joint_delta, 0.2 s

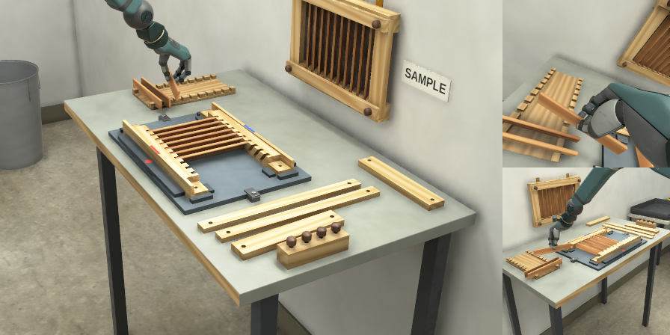R joints -12 55 83 7 32, 722 169 82, -2 33 -95, 97 -24 -10, 3, tips 15 39 124, 21 56 125, 4 56 125. Torso joints 748. Base. Camera -55 -1528 763, 46 76 -46, 86 -51 1

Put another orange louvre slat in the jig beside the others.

R557477538523559497t501509497i500494498m500497498 B500500500
